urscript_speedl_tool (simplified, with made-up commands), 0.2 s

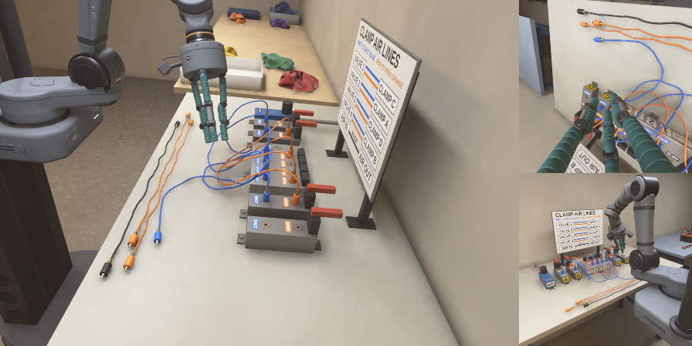R -66 367 705, 23 85 -48, -80 44 41, 28. Base. Camera 1362, 5 54 84, 100 -10 0

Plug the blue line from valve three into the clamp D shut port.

speedl(in_tool([0.233, 0.109, 0.087, 0.02, 0.36, -0.32]), a=5)
rq_move(199)
set_base([0.000, 0.000, 0.00])
